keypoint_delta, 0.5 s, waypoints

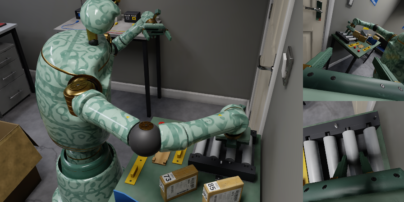R 268 711 744, 19 89 41, 95 -5 -31, 31. L 16 523 1349, 27 17 -95, -94 -17 -30, 110. Base. Camera 760, -2 56 83, 100 4 0

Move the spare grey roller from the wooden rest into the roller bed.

R500509500529498489470501509 L500500500499500500499500500 B500500500
